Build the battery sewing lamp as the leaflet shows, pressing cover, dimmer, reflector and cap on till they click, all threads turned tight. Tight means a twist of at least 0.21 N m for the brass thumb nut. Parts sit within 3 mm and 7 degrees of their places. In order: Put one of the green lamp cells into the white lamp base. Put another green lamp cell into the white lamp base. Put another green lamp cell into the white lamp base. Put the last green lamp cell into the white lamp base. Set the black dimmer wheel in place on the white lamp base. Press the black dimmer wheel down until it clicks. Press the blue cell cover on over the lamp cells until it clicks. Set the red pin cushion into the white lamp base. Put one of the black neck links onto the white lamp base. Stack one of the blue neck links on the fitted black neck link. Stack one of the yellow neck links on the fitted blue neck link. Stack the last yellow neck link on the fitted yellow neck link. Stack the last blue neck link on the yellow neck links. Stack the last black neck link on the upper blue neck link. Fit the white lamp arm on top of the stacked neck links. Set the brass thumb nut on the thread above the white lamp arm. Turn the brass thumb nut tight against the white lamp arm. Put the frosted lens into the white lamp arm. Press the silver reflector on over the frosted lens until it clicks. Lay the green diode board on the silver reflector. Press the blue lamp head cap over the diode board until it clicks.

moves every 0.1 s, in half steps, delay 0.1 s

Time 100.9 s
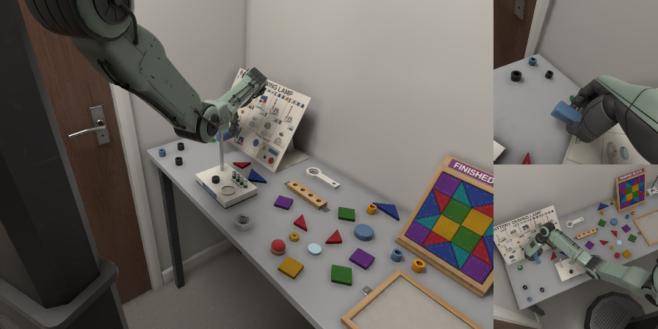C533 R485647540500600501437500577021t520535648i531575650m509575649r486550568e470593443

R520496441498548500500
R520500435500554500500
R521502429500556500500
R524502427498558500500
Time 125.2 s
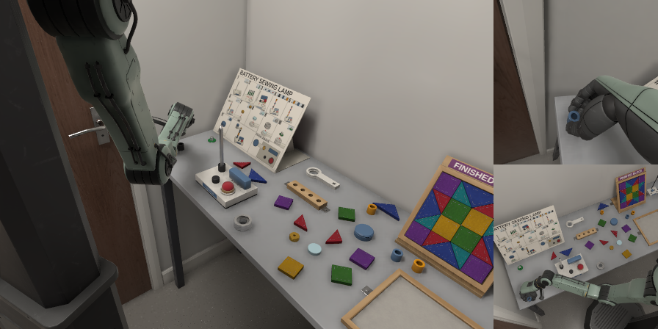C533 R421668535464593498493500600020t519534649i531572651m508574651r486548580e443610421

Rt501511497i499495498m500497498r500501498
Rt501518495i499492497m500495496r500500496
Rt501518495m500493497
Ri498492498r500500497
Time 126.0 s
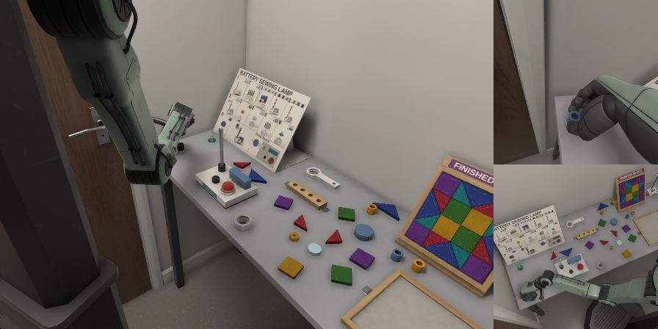C533 R421668535464593498493500600017t519536649i531571650m508574650r486548573e443610421

R502474499
R510450494500502500500r500501497
R536436478500508500500
R563432460500514500500
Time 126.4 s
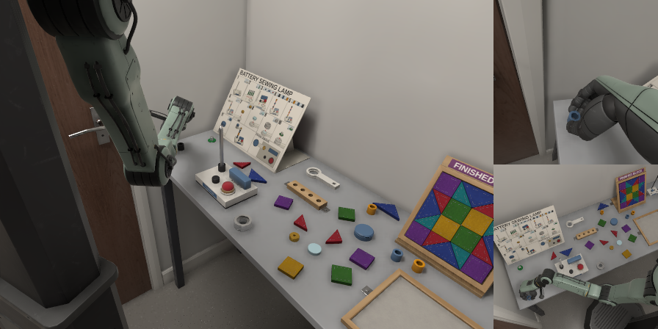C533 R423660534464593499495500600017t519536649i531572650m508574650r486550570e443610420

R578430451500516502500r500501498
R582432450500516502500
R581436452498516500500
R579438453498514500500
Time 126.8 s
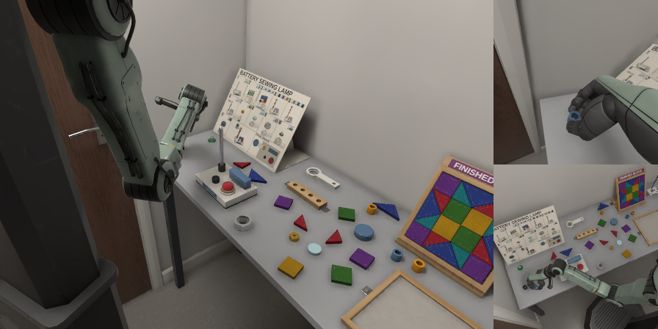C533 R440645524464593504508499600017t519536649i531572650m508574650r486551567e445613410

R577438453498514500500
R575438452498514500500
R575440454498514500500
R572442458498514500500
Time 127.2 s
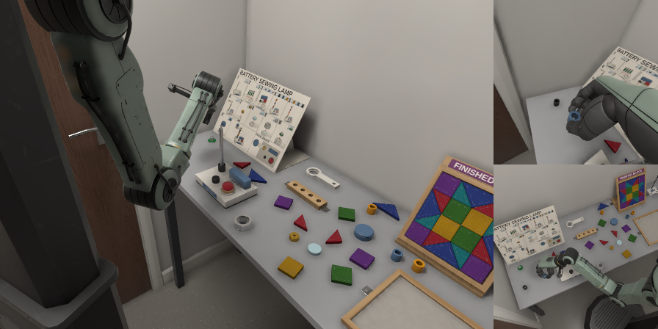C533 R456631513464593508519499598017t519536649i531572650m508574650r486551567e447614405

R569442459498514500500
R569442459498514500500
R569442459498514500500
R567448461498512500500
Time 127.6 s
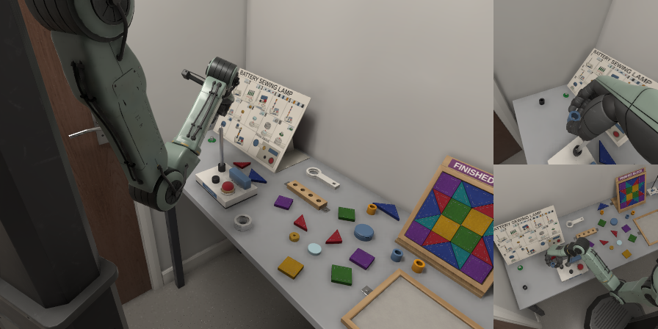C533 R472618504466593512530499595017t519536649i531572650m508574650r486551567e451614404

R553472467498510501500
R536496480498506501500
R519504490498504500500
hold
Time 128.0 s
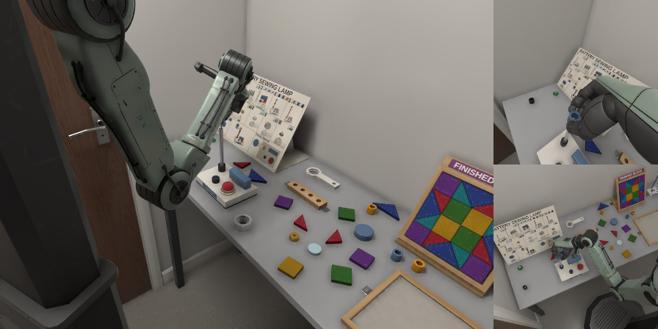C533 R482613498466593513536500593017t519536649i531572650m508574650r486551567e455613405

hold
hold
R498504501499500496500
R497510503499500494500
